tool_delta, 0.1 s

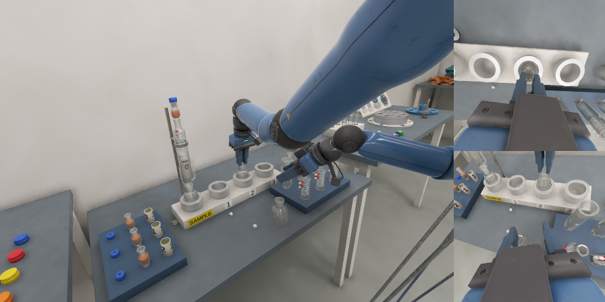R 159 367 638, -64 64 42, 55 0 84, 53. L 25 389 811, -8 98 15, 89 0 45, 16. Camera 533, -4 39 92, 100 9 0

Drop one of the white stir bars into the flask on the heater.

R500500500 L500500497500500500537
